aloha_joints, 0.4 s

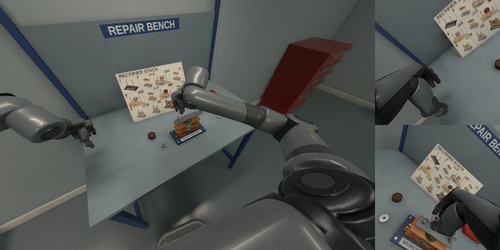R joints 41 58 -38 121 47 -79 48, 585 -151 194, 0 0 -100, 98 21 0, 13, tips 16 29 123, 25 60 126, 6 58 124, -14 42 56. L joints 77 88 -79 112 -113 56 -120, 559 247 172, 1 0 -100, -99 -13 -1, 53, tips 17 -11 123, 27 -81 125, 6 -81 124, -13 -40 66. Torso joints 689. Base. Head -20 47. Camera 125 -26 594, 64 -23 -73, -34 -94 0
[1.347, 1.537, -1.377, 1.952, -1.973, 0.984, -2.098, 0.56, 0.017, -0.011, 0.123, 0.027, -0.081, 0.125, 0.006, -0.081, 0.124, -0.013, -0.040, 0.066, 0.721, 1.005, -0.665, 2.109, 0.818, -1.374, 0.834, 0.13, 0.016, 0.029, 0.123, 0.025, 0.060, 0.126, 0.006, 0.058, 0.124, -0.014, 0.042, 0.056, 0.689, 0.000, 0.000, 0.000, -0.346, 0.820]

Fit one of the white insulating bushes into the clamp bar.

[1.347, 1.538, -1.377, 1.951, -1.972, 0.982, -2.100, 0.56, 0.017, -0.011, 0.124, 0.027, -0.082, 0.125, 0.006, -0.082, 0.124, -0.013, -0.040, 0.066, 0.736, 0.980, -0.683, 2.112, 0.802, -1.391, 0.855, 0.00, 0.018, 0.043, 0.120, 0.024, 0.050, 0.122, 0.006, 0.054, 0.122, -0.013, 0.042, 0.057, 0.689, 0.000, 0.000, 0.000, -0.343, 0.820]
